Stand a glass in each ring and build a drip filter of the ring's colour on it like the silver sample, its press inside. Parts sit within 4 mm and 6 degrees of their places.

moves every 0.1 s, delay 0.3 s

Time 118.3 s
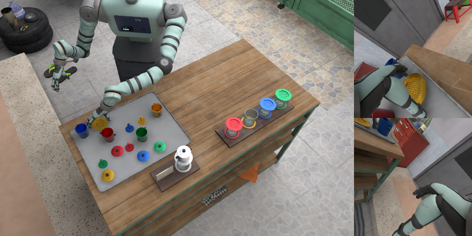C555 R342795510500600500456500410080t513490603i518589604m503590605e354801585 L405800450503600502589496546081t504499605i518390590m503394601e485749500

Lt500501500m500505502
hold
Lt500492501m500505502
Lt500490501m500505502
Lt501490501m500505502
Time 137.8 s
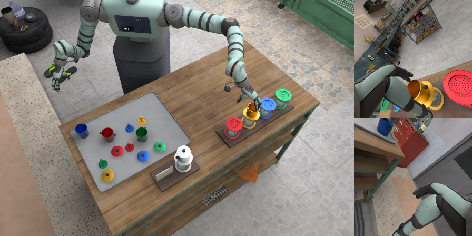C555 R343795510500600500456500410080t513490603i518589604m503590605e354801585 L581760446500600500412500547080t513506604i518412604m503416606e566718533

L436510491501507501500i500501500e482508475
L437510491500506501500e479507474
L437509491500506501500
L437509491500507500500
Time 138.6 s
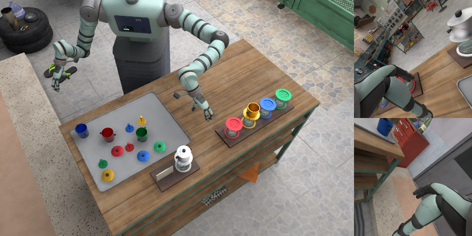C555 R342795510500600500456500410080t513490603i518589604m503590605e354801585 L526768437501600500423500563077t513506604i517419607m503416606e551724514

L438510491499507500500
L438510491499507500500
L438510491500506501500
L440509492500506501500
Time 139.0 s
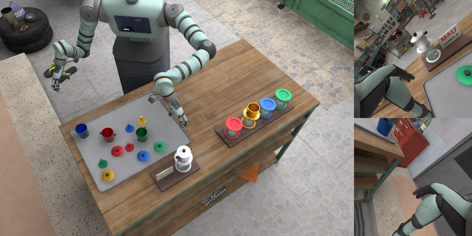C555 R342795510500600500456500410080t513490603i518589604m503590605e354801585 L498773433500600500429500570077t513506604i517419607m503416606e535728503

L449511493499506500500
L460511495498505500500
L477508497
L491505499499501501500
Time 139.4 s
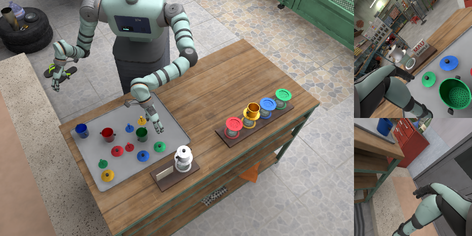C555 R342795510500600500456500410080t513490603i518589604m503590605e354801585 L471778428500600501436499577077t513506604i517419607m503416606e512733496

hold
hold
hold
hold
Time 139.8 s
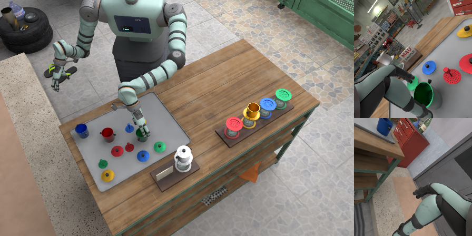C555 R342795510500600500456500410080t513490603i518589604m503590605e354801585 L458782426500600500439500580077t513506604i517419607m503416606e501735495

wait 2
L502499502
L503499502
hold
L501498501
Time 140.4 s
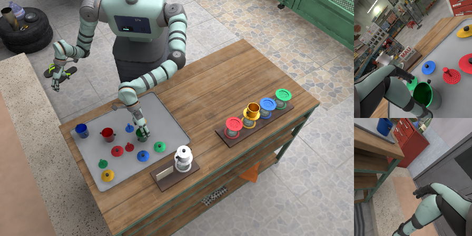C555 R342795510500600500456500410080t513490603i518589604m503590605e354801585 L459783426500600500440500580077t513506604i517419607m503416606e501735495

hold
Lt500498500i500495498m500501499
L501501501t500494500i500498499m500504500
L501504501i500498499m500505500
L501511501t500495500i500498499m500505500
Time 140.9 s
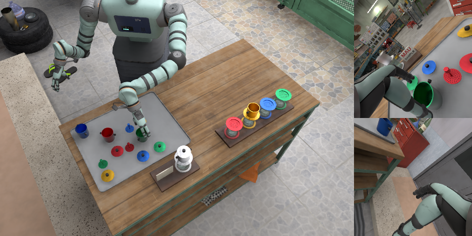C555 R342795510500600500456500410080t513490603i518589604m503590605e354801585 L459783426500600500440500580076t513506604i517419607m503416606e502735495

L501518501t500495500m500505500
L501516501t500495500m500505500
L501510501t500495500i501493498m500505500
L501504501t500495500i501492498m500505500
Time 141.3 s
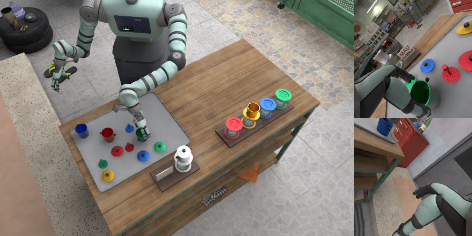C555 R342795510500600500456500410080t513490603i518589604m503590605e354801585 L459787426500600500440500580066t513500605i517421607m503421605e501737495

Lt500495500m500505500
Lt500495500m500505500
Lt500496500m500505500
Lt500498500i500501500m500501500
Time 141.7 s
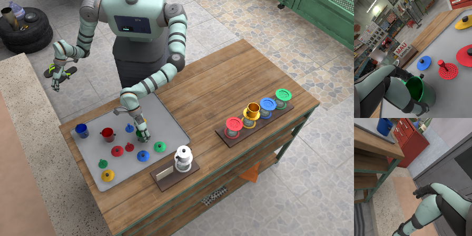C555 R342795510500600500456500410080t513490603i518589604m503590605e354801585 L459791426500600500440500580060t513494605i518416606m503427605e501740496

Lt500492500i499505502m500502500
Lt500485499i499509502m500504499
Lt500484498i499509502m500506499
Lt500485498i500508501m500509498
Li500506501m501512498
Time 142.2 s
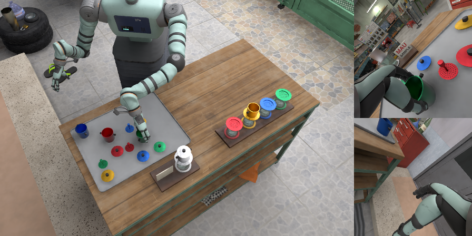C555 R342795510500600500456500410080t513490603i518589604m503590605e354801585 L459791426500600500440500580056t513491605i518416606m503429606e501740496

hold
L501497502i500503500m501512498
L501494502
L501488501
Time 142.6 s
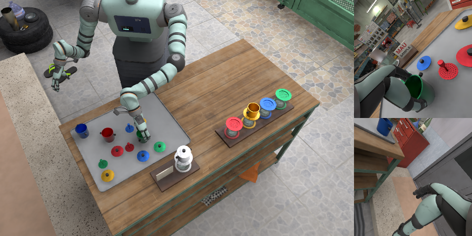C555 R342795510500600500456500410080t513490603i518589604m503590605e354801585 L459791426500600500440500580050t514488605i517423607m503428605e501740496

L500483501e498490498
L500485502
L501490502
L501493501
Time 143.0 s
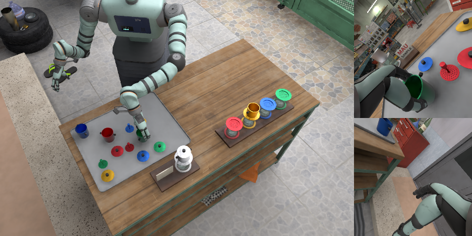C555 R342795510500600500456500410080t513490603i518589604m503590605e354801585 L459788426500600500440500580049t514488605i517425607m503428605e501739496

hold
hold
hold
B497504500
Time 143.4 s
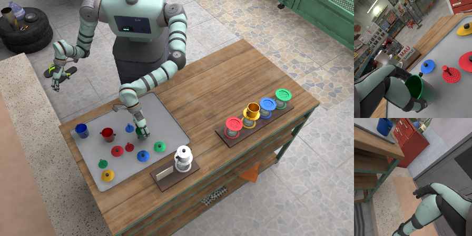C555 R342795510500600500456500410080t513490603i518589604m503590605e354801585 L459785426500600500440500580049t514488605i517425607m503428605e501736495

B490512500
Lt499486497i500501500 B481522500
B474531500
B468538500
B464543499
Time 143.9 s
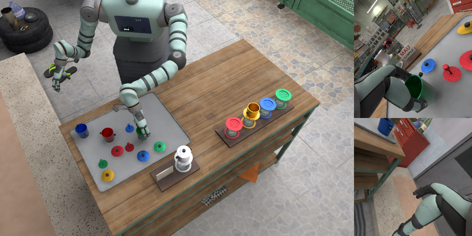C555 R344796511501600501456501410080t513490603i518589604m503590605e356801587 L460785427501600500440500580049t514488605i517425607m503428605e504736497

B461546499
L500499501 B460547500
B461546500
B464543500
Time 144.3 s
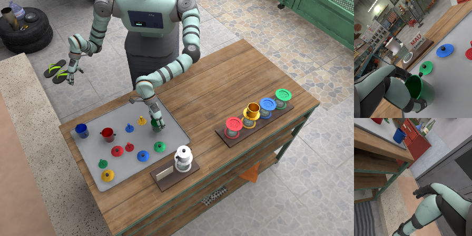C555 R362795523500600500456500410080t513490603i518589604m503590605e374801598 L479785439500600500440500580049t513488604i517424607m503428605e522736508

B468537500
B474530500
B482521499
B491511499
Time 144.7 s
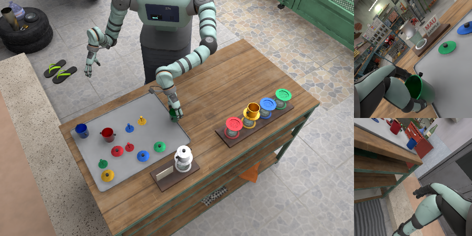C555 R384795538500600500456500410080t513490603i518589604m503590605e396801613 L501785454500600499440500580049t513488604i517424607m503428605e543736523

hold
hold
hold
L502497503500500500500
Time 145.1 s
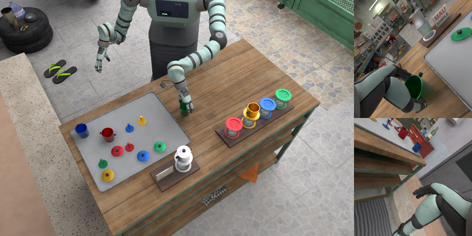C555 R395794545500600500456500410080t513490603i518589604m503590605e406801620 L512785461499600499440500580049t513488604i517424607m503428605e553736530

hold
hold
hold
hold
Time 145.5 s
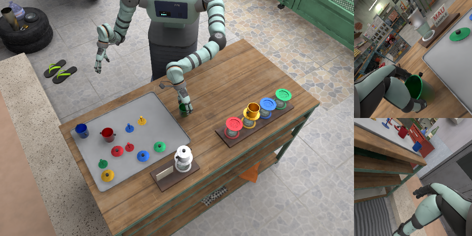C555 R394795545500600500456500410080t513490603i518589604m503590605e406801620 L511785460500600500440500580049t513488604i517424607m503428605e554736530

L500498501t498486498
hold
L503497502
L505494502
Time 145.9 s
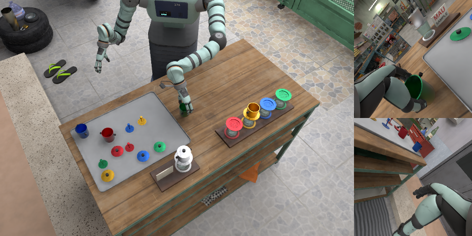C555 R394795545500600500456500410080t513490603i518589604m503590605e406801620 L511785460500600500440500580049t513488604i517424607m503428605e554736530

L513490503500502500500
L526486505500504500500
L542484507500505500500
L554483508500506500500
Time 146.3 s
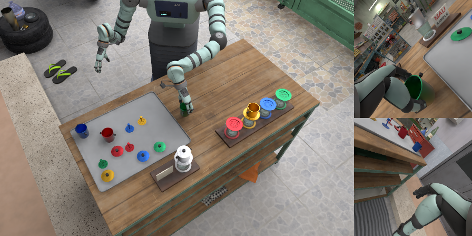C555 R394795545500600500456500410080t513490603i518589604m503590605e406801620 L512784461500600500440500580049t512488604i517424607m503428605e554736530

L561484509501507500500
L563485510501508500500t501486498
L563485510500508500500
L562485510500508500500
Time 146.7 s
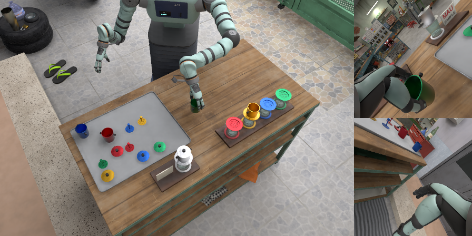C555 R394795545500600500456500410080t513490603i518589604m503590605e406801620 L528778463500600499446501584049t512488604i517425607m503428605e573733532

L562485509501508500500
L562485509501508500500e538486533
L562485510500507500500
L561484510500507500500
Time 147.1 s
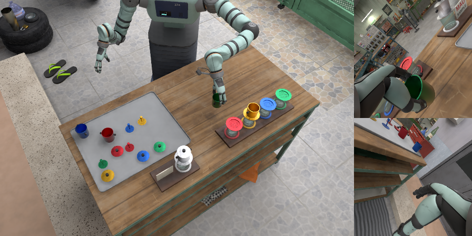C555 R395795545500600500456500410080t513490603i518589604m503590605e406801620 L556773467500600499457501590049t513488604i517424607m503428605e598730543

L561485509501508500500
L562487509500508500500
L562490510500508500500
L562493510500508500500
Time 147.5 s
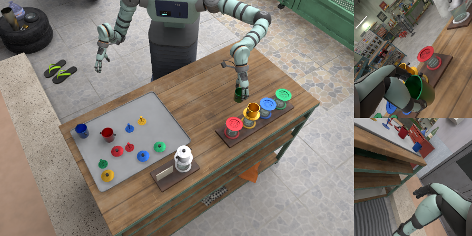C555 R395795545500600500456500410080t513490603i518589604m503590605e406801620 L583767471500600500468500595049t513488604i517424607m503428605e613723559

L562495510500508499500
L562496510500508499500
L556498509500507499500
L546501508500506499500
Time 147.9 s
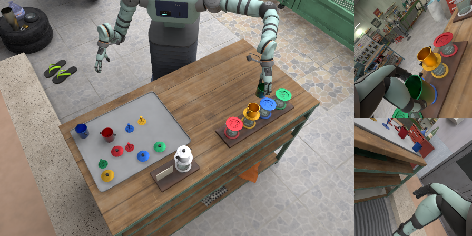C555 R395795545500600500456500410080t513490603i518589604m503590605e406801620 L611763474499600500480500598049t513488604i517424607m503428605e620719571

L532503506500504499500
L516503503
L505501502
hold
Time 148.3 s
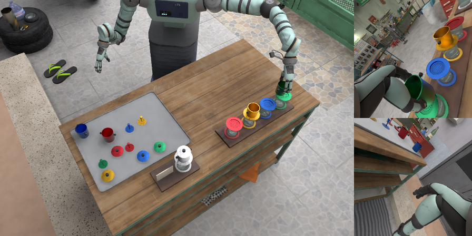C555 R395795545500600500456500410080t513490603i518589604m503590605e406801620 L635763478500600500491500600049t513488604i517424607m503428605e622720574

hold
hold
L499498501500501500500
L499499501
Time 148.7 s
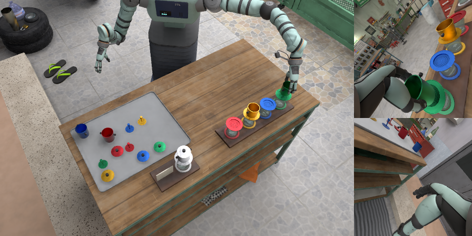C555 R395795545500600500456500410080t513490603i518589604m503590605e406801620 L640765479500600500492500600049t513488604i517424607m503428605e622721573

L498501501
L498503501
L498505501499500499500
L498507501
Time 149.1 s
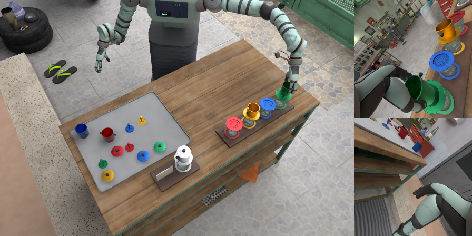C555 R395795545500600500456500410080t513490603i518589604m503590605e406801620 L640765478500600500493500600049t513488604i517424607m503428605e622721573

L499506502
L499504502
L499501501
L499500501
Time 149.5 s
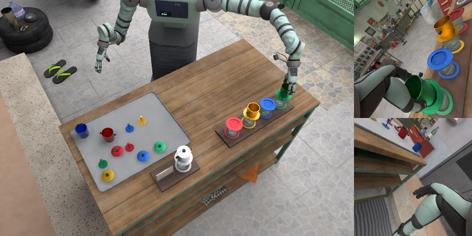C555 R395795545500600500456500410080t513490603i518589604m503590605e406801620 L639768478501600499493501600049t513488604i517424607m503428605e622722573

hold
hold
hold
hold
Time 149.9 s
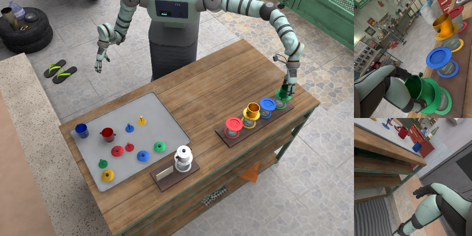C555 R395795545500600500456500410080t513490603i518589604m503590605e406801620 L639770478501600499493501600049t513488604i517424607m503428605e622723573

L498498501
L497497501
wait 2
Lt501489499m500509499
Lt500496500i500500501m500504500
Lt500501500i500499500m500499500
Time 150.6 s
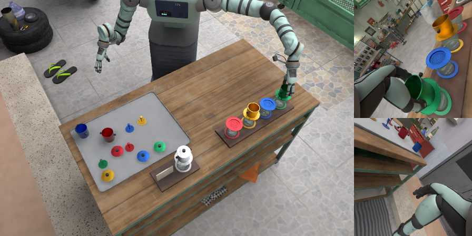C555 R395795545500600500456500410080t513490603i518589604m503590605e406801620 L639770478501600500493501600049t513488604i517424607m503428605e622723573

Li500499500m500499500
Lt500501500i500499500m500498500
Lt500502500i500498500m500498500
Lt500506500i500495499m500495500
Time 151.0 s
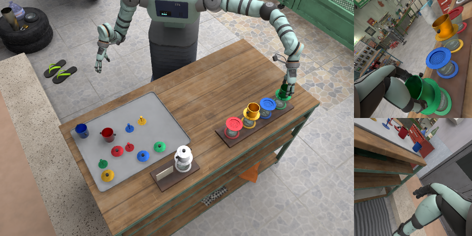C555 R395795545500600500456500410080t513490603i518589604m503590605e406801620 L639770478501600499493501600052t513490604i517423607m503428606e622723573

Lt500516500i500492498m500490500
Lt500514500i500492498m500491500
hold
Li500497499
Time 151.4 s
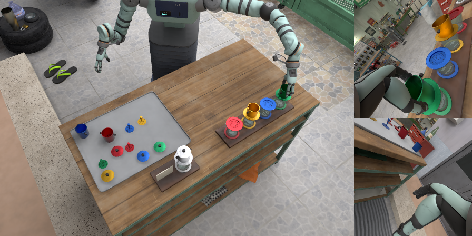C555 R395795545500600500456500410080t513490603i518589604m503590605e406801620 L639770478501600499493501600061t513494605i517419607m503423606e622723573

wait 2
Li500501500
Li500502501
L499494501i500503501
L499490501i500503501
L499482502
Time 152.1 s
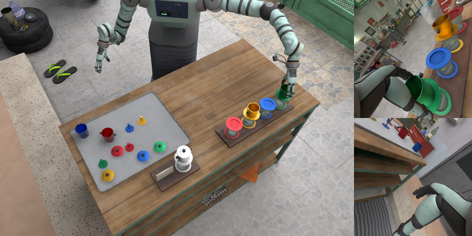C555 R395795545500600500456500410080t513490603i518589604m503590605e406801620 L639770478501600499493501600080t513506604i518412605m503416606e622723573

L499474502
L499477502
L500485502
L500492501
